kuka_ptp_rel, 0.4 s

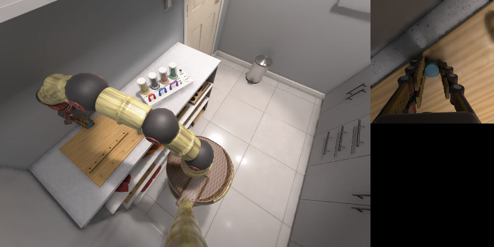R joints -13 40 22 60 0 58 47, 749 173 36, 0 0 -100, -56 -83 0, 26. Torso joints 174. Base. Camera 15 141 795, 25 -38 -89, -83 -55 1

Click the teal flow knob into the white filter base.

PTP_REL {A1 -0.03, A2 -1.02, A3 -0.79, A4 -0.03, A5 0.00, A6 1.84, A7 0.02}
GRIP(16.9)
